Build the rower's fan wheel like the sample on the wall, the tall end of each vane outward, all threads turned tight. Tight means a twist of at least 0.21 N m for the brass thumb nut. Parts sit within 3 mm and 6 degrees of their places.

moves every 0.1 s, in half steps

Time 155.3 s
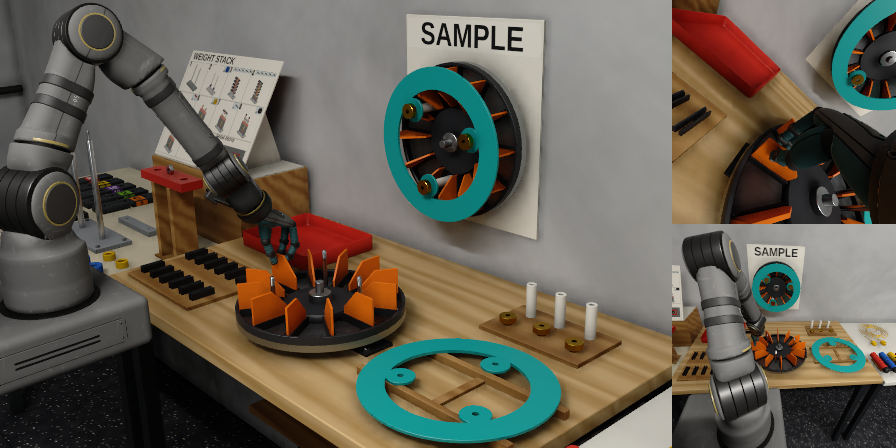C518 R469634608496600507581499558001t513532605i518545606m503546605e406526569

R505514493510500507500
R505512493509500508500
R502508494
R502504497
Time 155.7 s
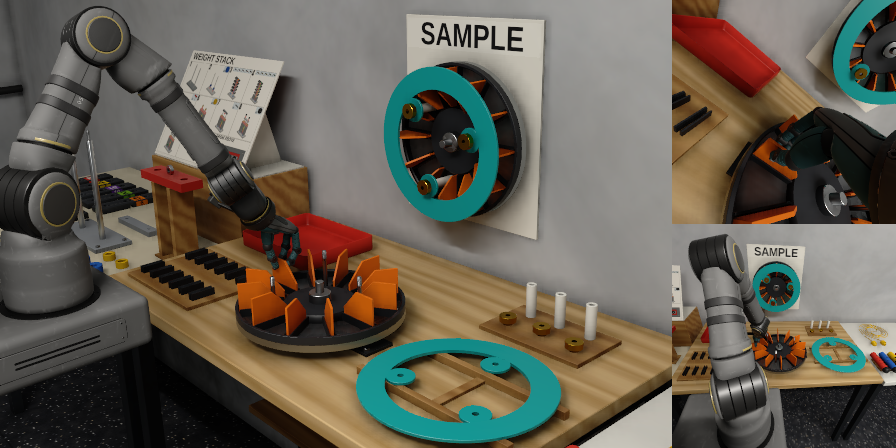C518 R469636607492599511581500558001t513532605i518545606m503546605e408527569

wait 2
Rt500505499i499496499
Rt500502500i500499500m500499500
Rt500499500i500501500m500501500
Rt500499500m500502500
Rt500498500i500502500m500502500
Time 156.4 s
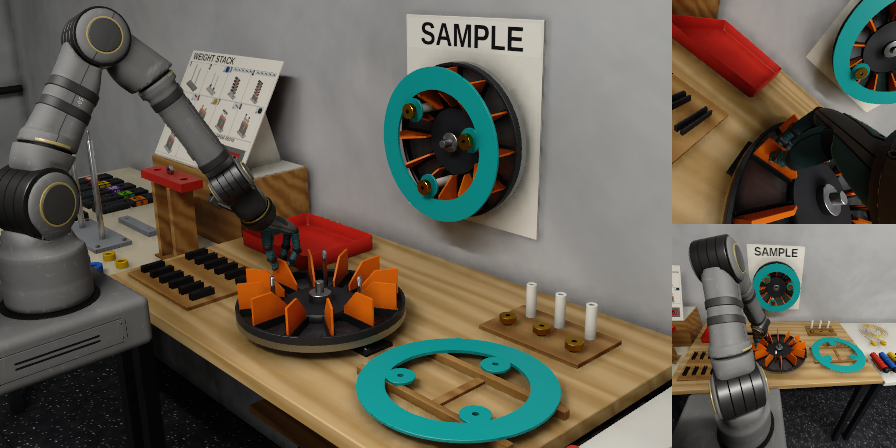C518 R469636607492599511581500558003t513531605i518546606m503547605e409527569

Rt500497500i500503500m500503500
Rt500494500i500507500m500506500
Rt500490500i500512500m500511500
Rt500490499i500512499m500510500
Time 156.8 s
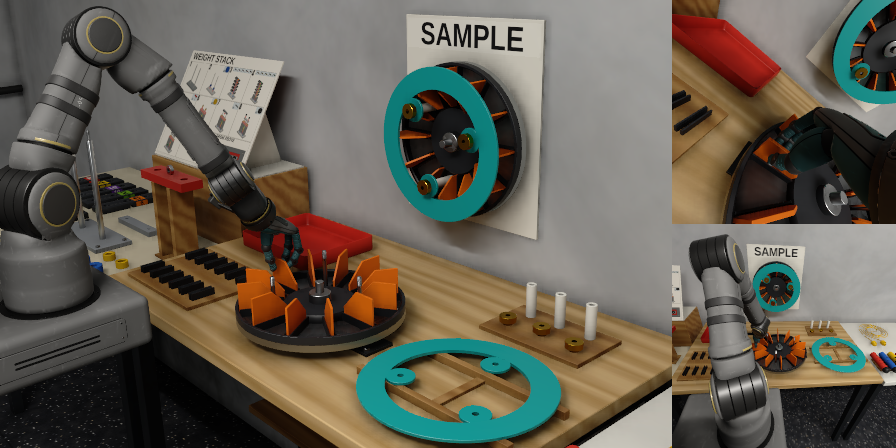C518 R469636607492599511581500558015t513525605i518552606m503554605e409527569

hold
Rt500496500i500504500
hold
R500496500
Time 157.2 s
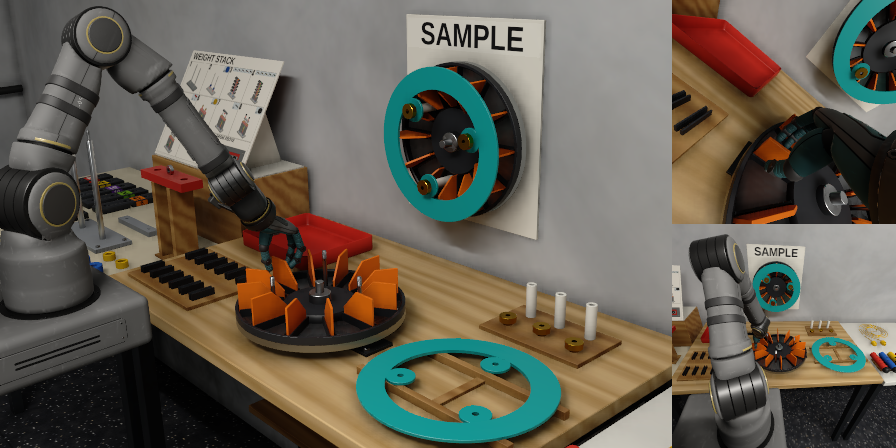C518 R469636607492599511581500558030t513518605i518561605m503560605e409527569

R500482500
R500464500
R500438500497498498500
R499420502492494494500
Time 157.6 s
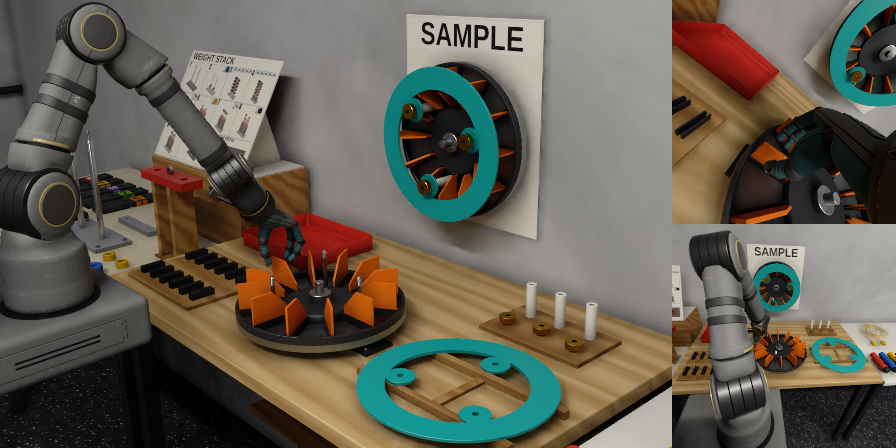C518 R469631607492599511581500558030t513518605i518561606m503560605e407525565

R499420504485492490500
R497434508483490486500
R496458509485492487500
R493476510490494490500
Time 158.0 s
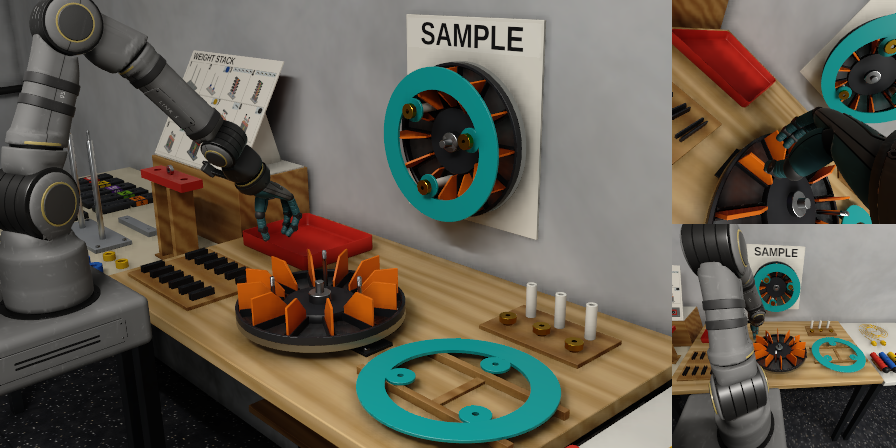C518 R468620608498600503578500562030t513518605i518561606m503560605e401520559

R495488507
hold
hold
hold
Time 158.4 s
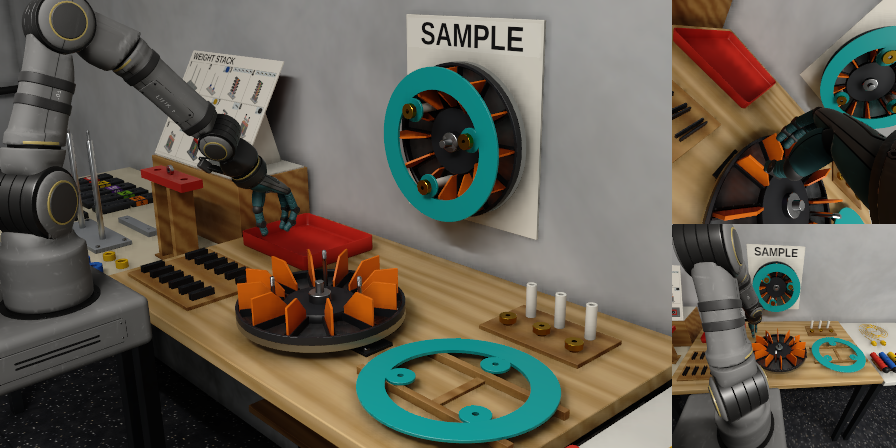C518 R468618608500600501578500563030t513518605i518561606m503560605e399520559

hold
B500498500
B501491500
B503480499
B505469499
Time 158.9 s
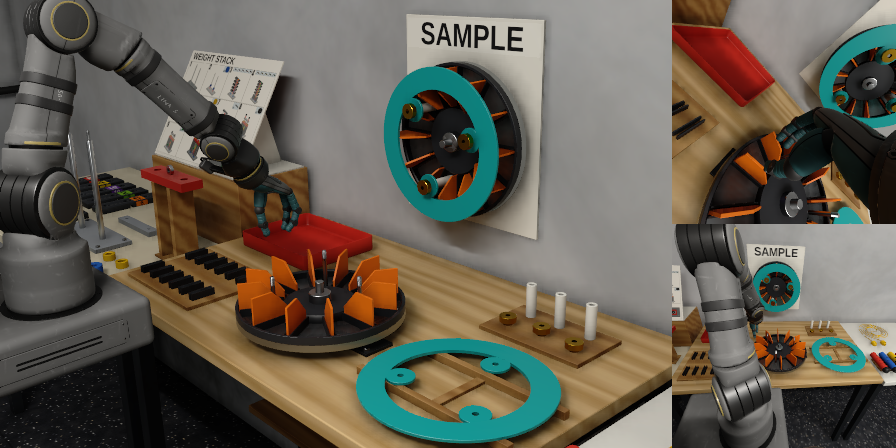C518 R470618606500600500578500563030t513518605i518561606m503560605e401520557

B506459498
B507450498
B509441497
B510435498
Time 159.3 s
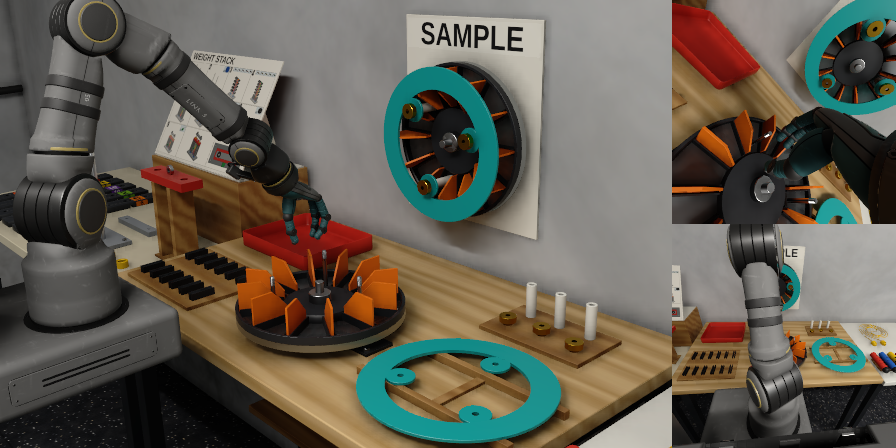C518 R485618593500600500578500563030t513518605i518561606m503560605e415520544

B511430497
B511428497
B511426497
B511426497
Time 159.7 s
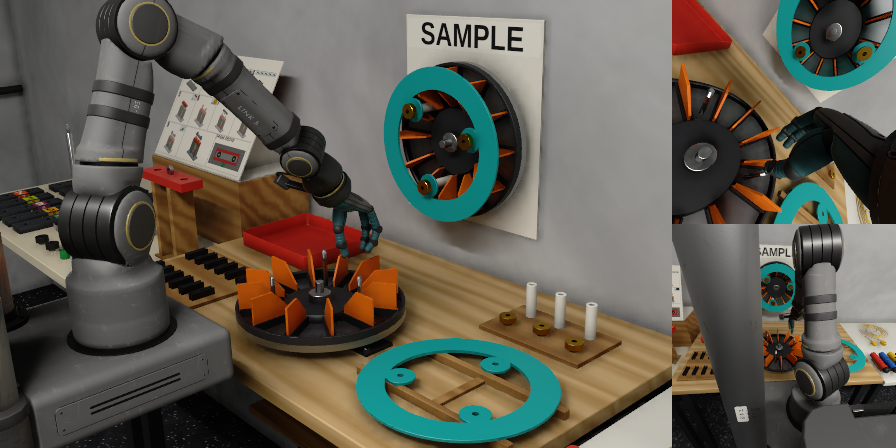C518 R507618574500600500579500562030t513518605i518561606m503560605e437520526

B510428497
B510432497
B509437498
B509444498
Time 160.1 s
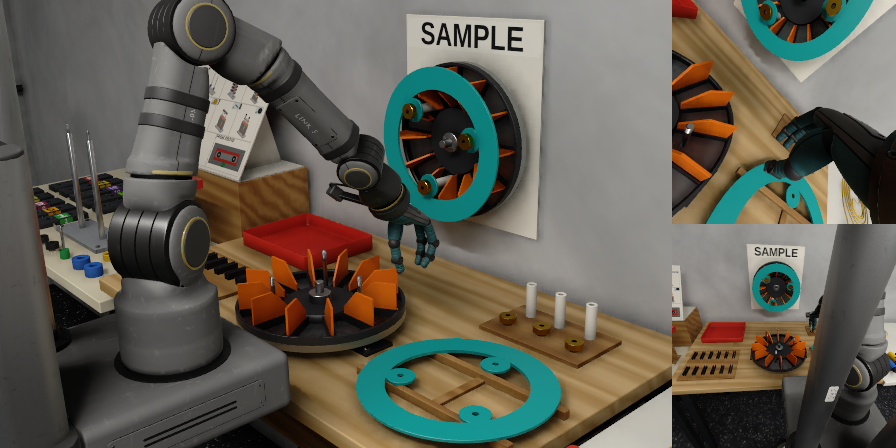C518 R528618554500600501579500561030t513518605i518561606m503560605e458520507

B507452498
B506461498
B504471499
B503483500
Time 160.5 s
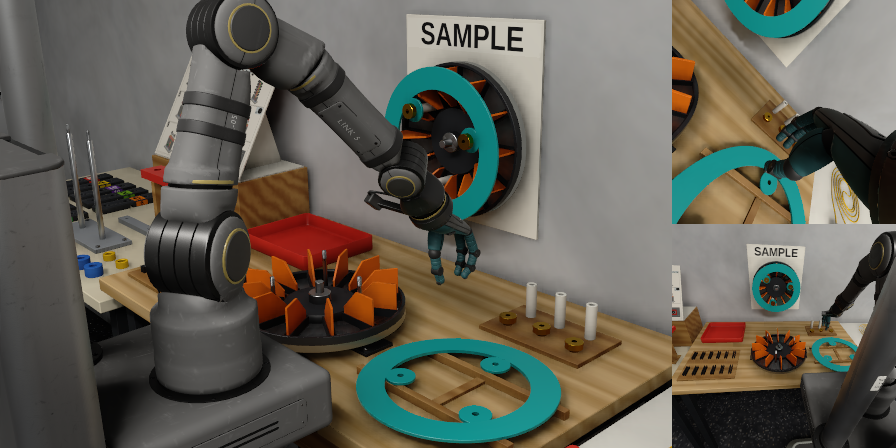C518 R541618542500600501579500561030t513518605i518561606m503560605e470520496

hold
hold
hold
hold
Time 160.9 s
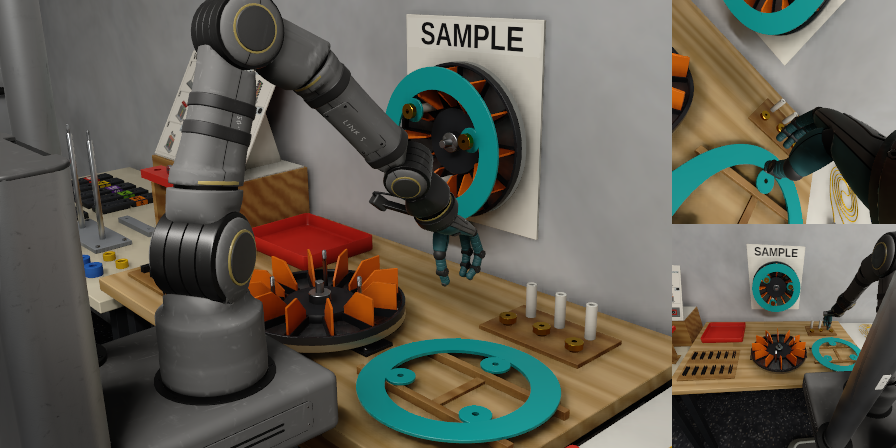C518 R542618542500600500579500561030t513518605i518561606m503560605e471520495

hold
R514500512500504500500
R527500528500510500500
R552500551500518500500
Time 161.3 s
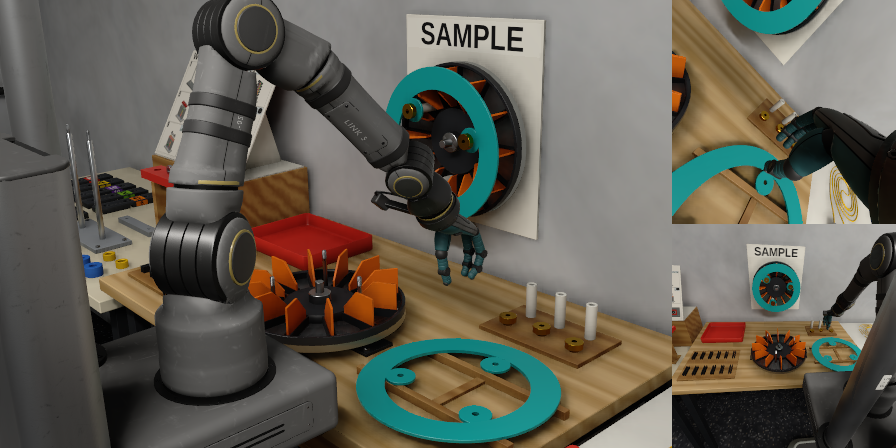C518 R543618543500600500580500560030t513518605i518561606m503560605e472521497

R571500571500524500500
R585498585500530500500
R590498593500532500500
R593498595501534498500
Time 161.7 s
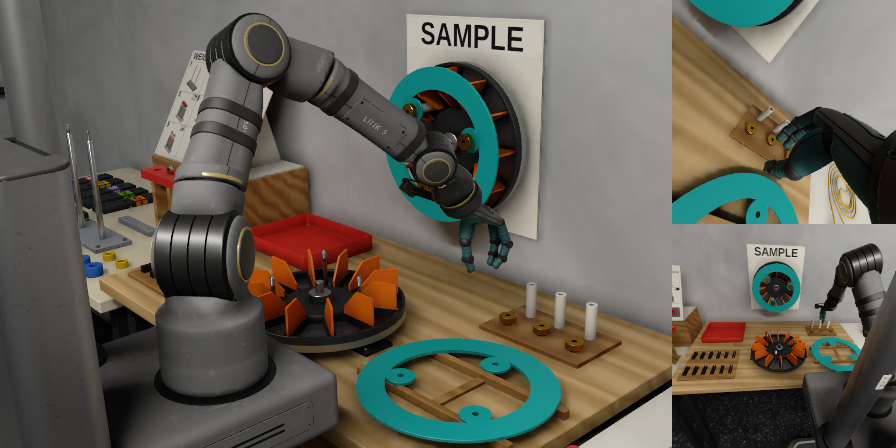C518 R556618555499600500588501547030t513518605i518561606m503560605e472531515

R593498595501532498500
R593498595501532498500
R591504591501532498500
R575526575501532498500
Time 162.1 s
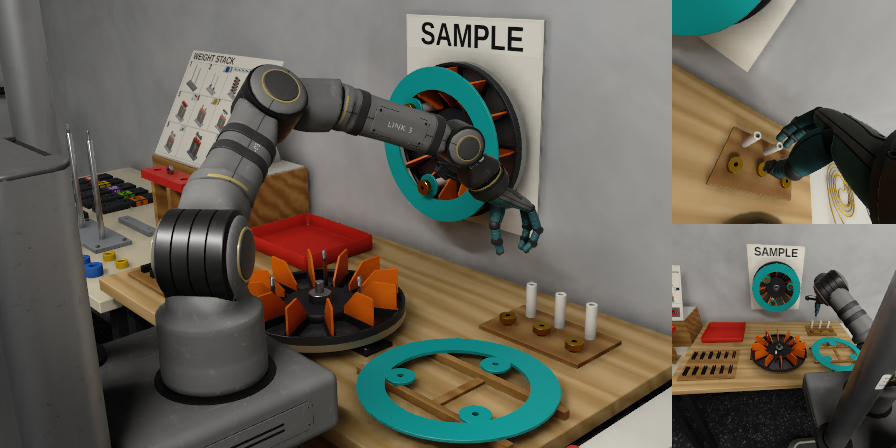C518 R571618571500600500595500530030t513518605i518561606m503560605e477551530

R555550555500532500500
R532570531500528500500
R516574513501524498500
R506562502501516498500
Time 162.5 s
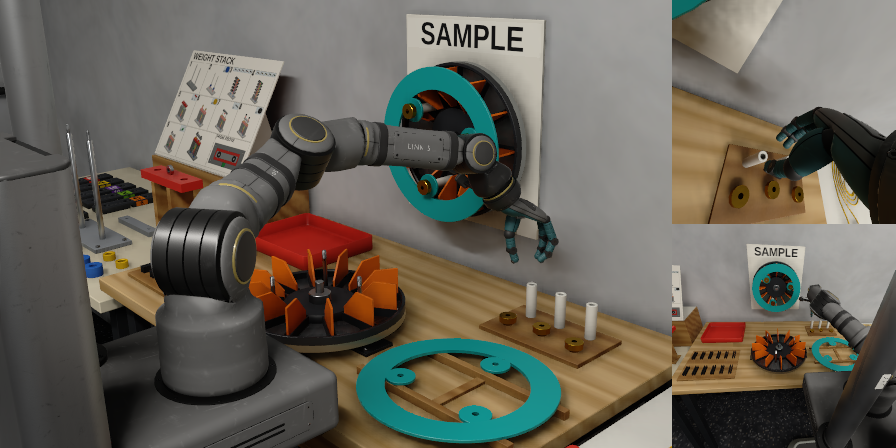C518 R578627579499600499599501514030t513518605i518561606m503560605e485567534

R501544498
R501522498
hold
hold
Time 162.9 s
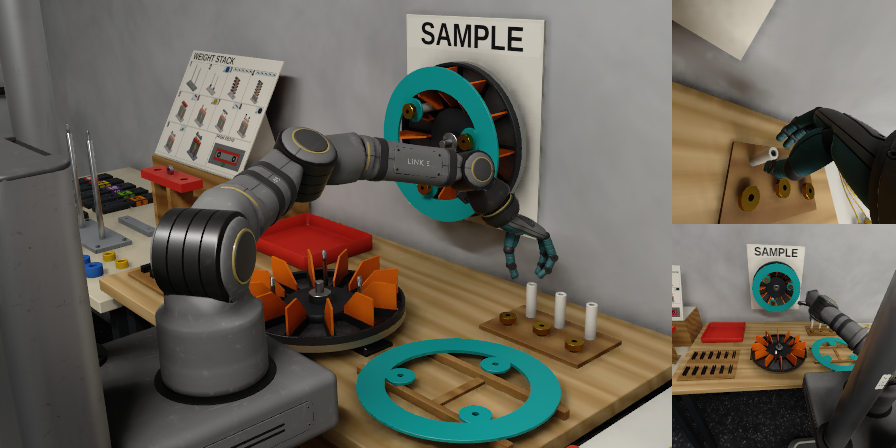C518 R578633579500600500599500510030t513518605i518561606m503560605e485571534

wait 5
R501498498
hold
hold
R505506496500502500500
R511514495
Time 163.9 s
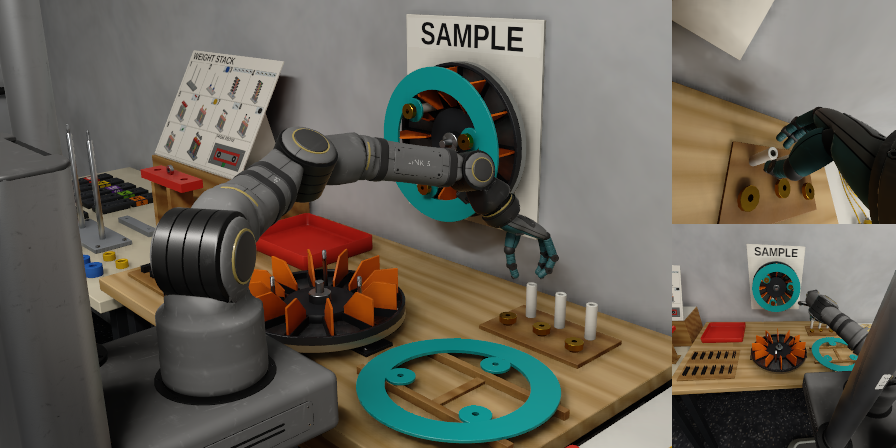C518 R578633578500600500600500510030t513518605i518561606m503560605e486571534

R511526495
R508532496e506528502
R503530499e503524502
R501524498
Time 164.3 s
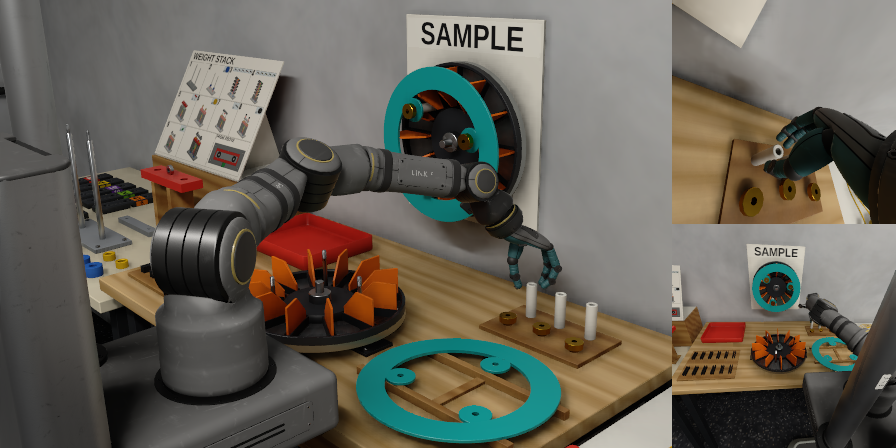C518 R579638578500600500600500509030t513518605i518561606m503560605e487574534

hold
R501506498
hold
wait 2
Rt500507500i500494500m500495500
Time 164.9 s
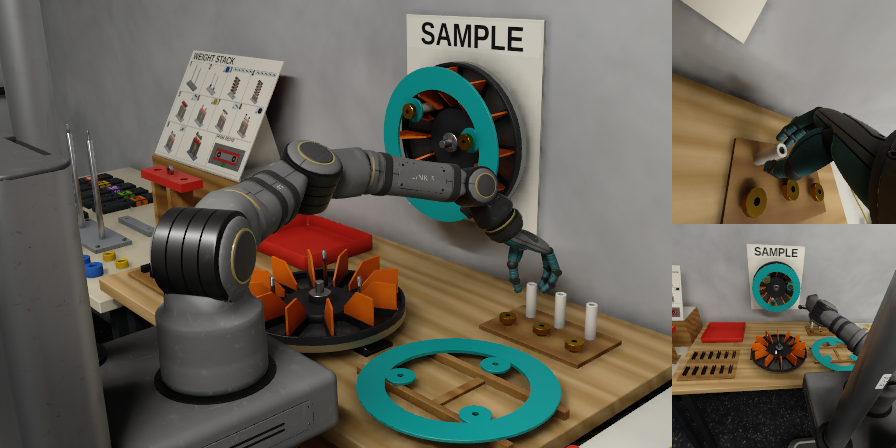C518 R579640578500600500600500509030t513518605i518561606m503560605e487575534

hold
Rt500507500i500494500m500495500
Rt500506500i500494500m500495500
Rt500505500i500494500m500495500
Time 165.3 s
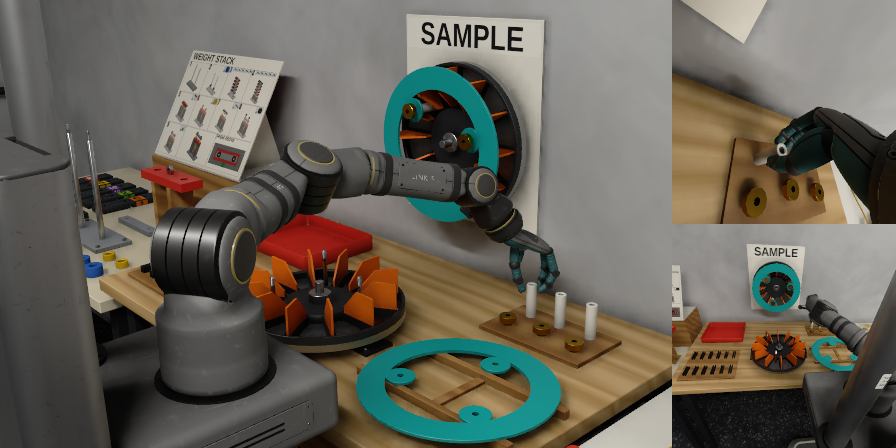C518 R579640578500600500600500509016t513525605i518554606m503554605e487575534

Rt500505500i500494500m500495500
Rt500501499i500499499m500495500
Rt500504499i499496499m500499500
Rt501509497i499494498m501499499
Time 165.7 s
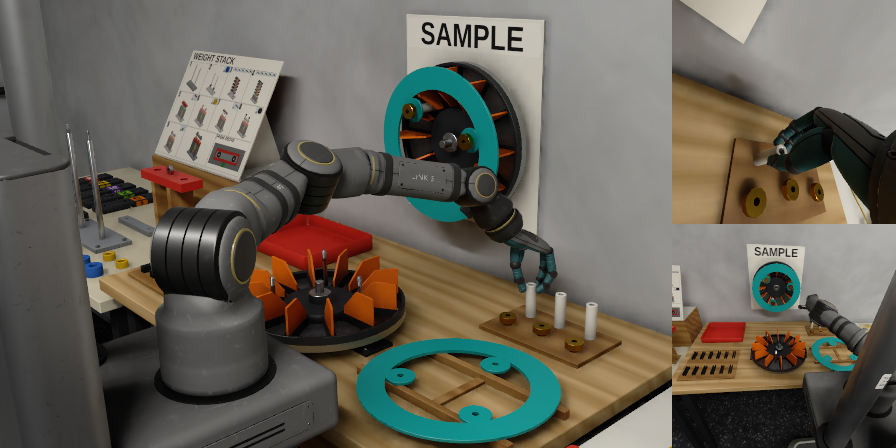C518 R579639578500600500600500509012t513526605i518551606m503551606e487575534

hold
R501490498t501507498i500495499
R501470498m500498499
R498438499t500506499
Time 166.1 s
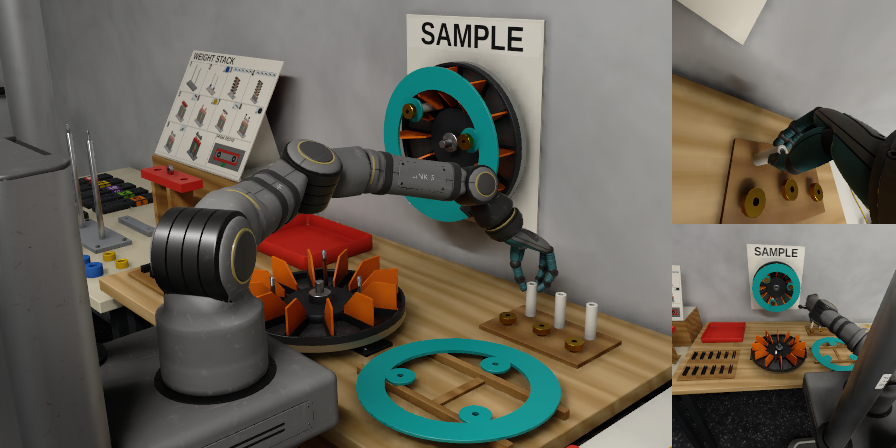C518 R579639578500600500600500509011t513528605i518550606m504552606e487575534

R497400498500504500500
R481380497500508500500
R456374495500512500500
R419394492500516500500
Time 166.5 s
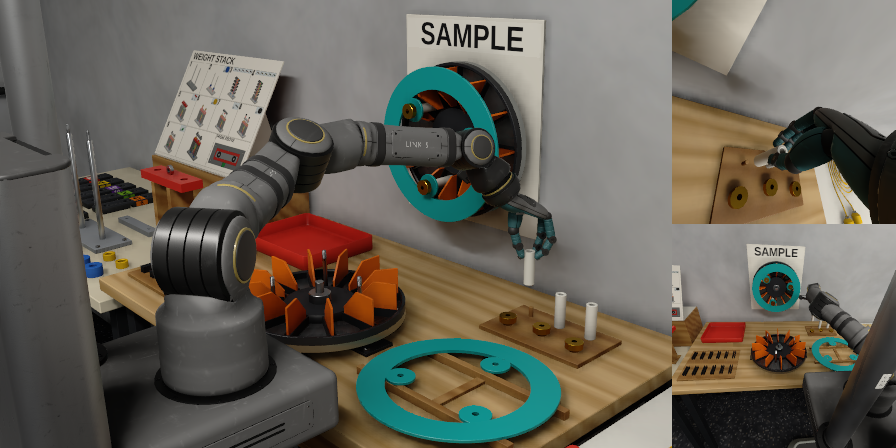C518 R577621578500600500600500506011t513528605i518550606m503552605e483566534

R390422490500518500500e379442514
R367452487499518502500t501507498m500497499e364456511
R356476487499518502500i499496498
R351490486499518502500t501508497
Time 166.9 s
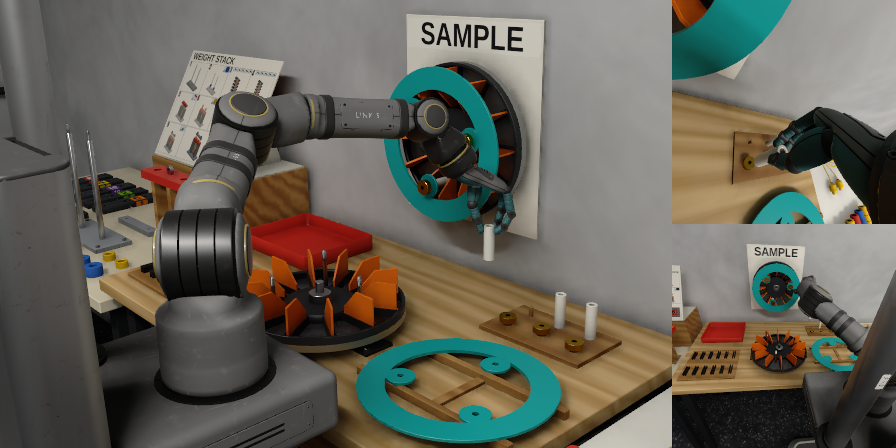C518 R557611576500600500600500496010t513528605i518550606m503552605e463557536

R351496486499520502500i500495498
R351498486499520502500
R351500486499520502500
R353500487498518499500e378512463
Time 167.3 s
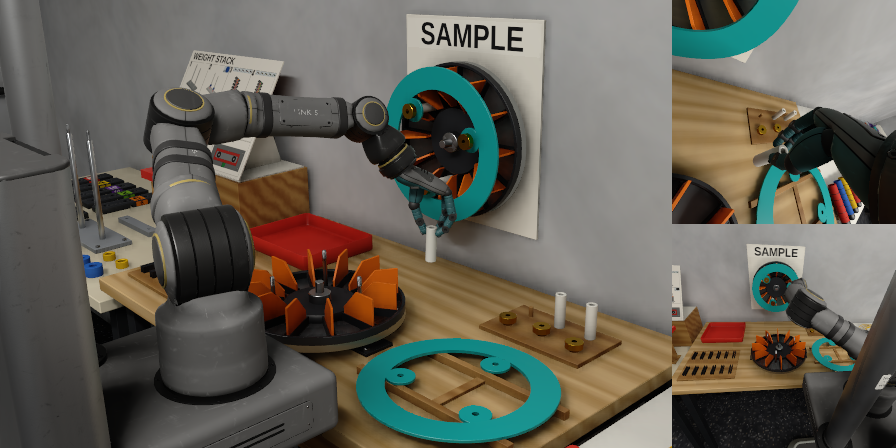C518 R533610574500600501599500486009t513529604i518549605m503552606e441554533

R356502487498518499500e387518457
R366502489498516499500e402520457
R383504488499516502500t500506499i499497499m500496498e423520461
R415510492499512502500e445518471
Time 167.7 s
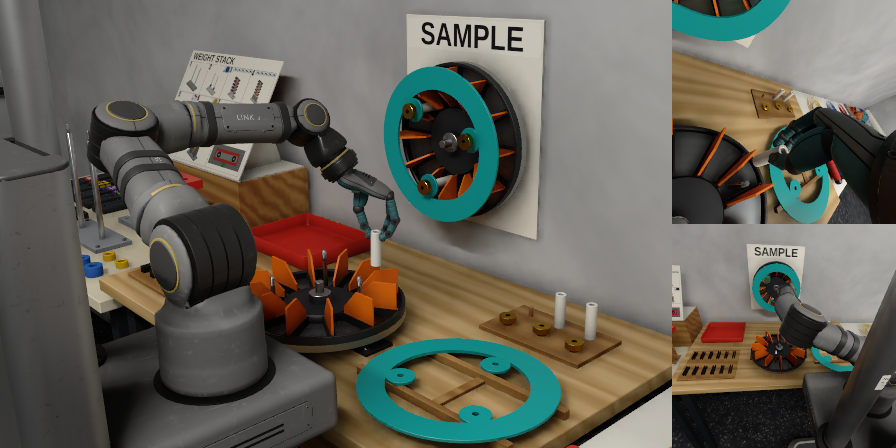C518 R511611572501600500597500476009t513529604i518549605m503552605e424557526

R448518495499508502500e468516484
R478520497
hold
hold
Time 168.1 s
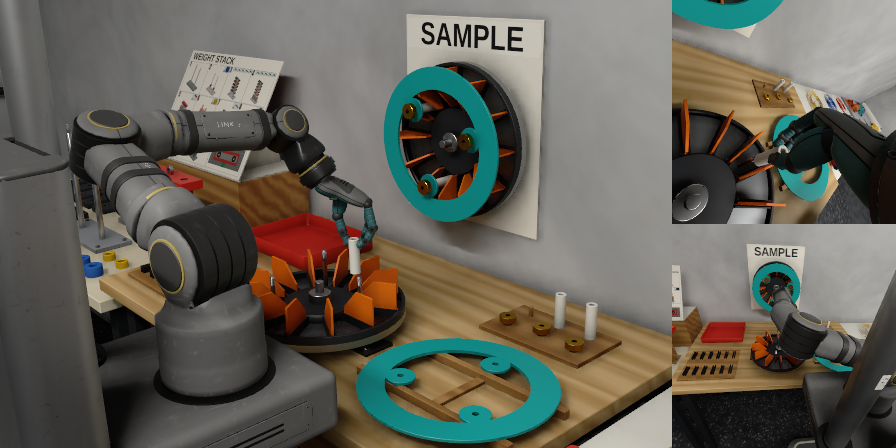C518 R504613572500600500596500473009t513528605i518549605m503552605e420559523

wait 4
R503500499
hold
hold
R509502501
R514504500
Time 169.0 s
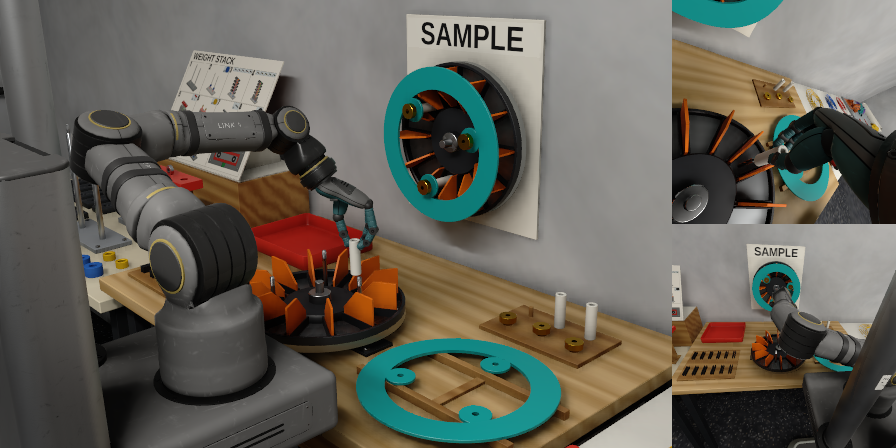C518 R504614572500600500596500473009t513528605i518549605m503552605e420559524

R514506500
R510508499
R503510499
R501514498
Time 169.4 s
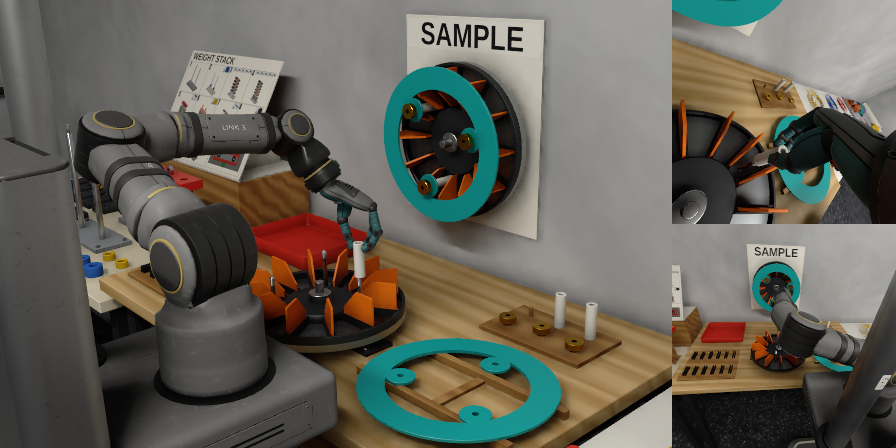C518 R506615572500600500596500473009t513528605i518549605m503552605e421560525

R501522498
R504530498
R504544498
R504554498
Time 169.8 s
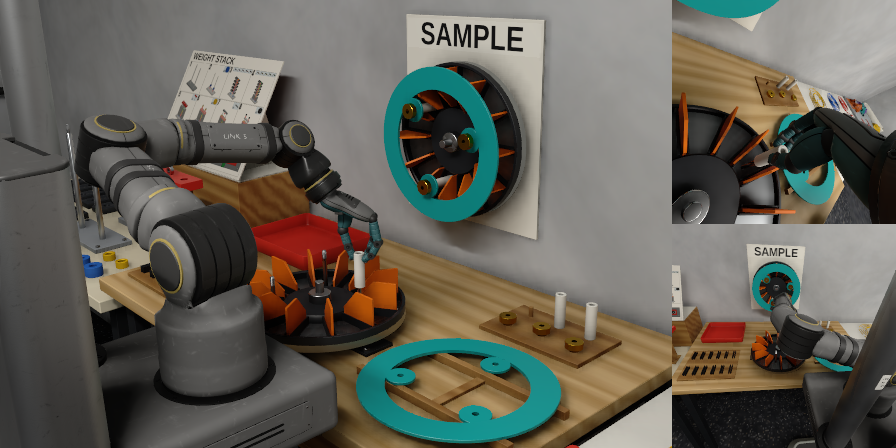C518 R506621572500600500596500473009t513528605i518549605m503552605e421561525

R503564499
R503564499
R503556499
R503546499t499505499i500498500
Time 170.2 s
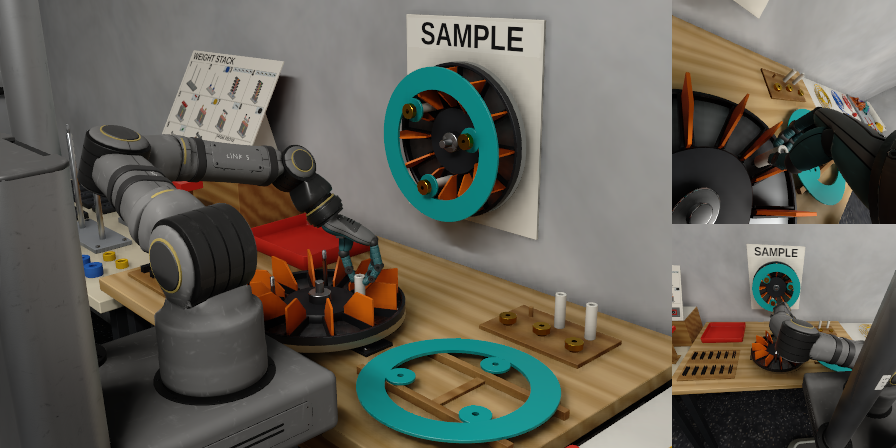C518 R506631572500600500596500473010t513528605i518549605m503551605e421565527

R503532499
R503522499m501497499
R503512499t500506498i500499499
R503506499
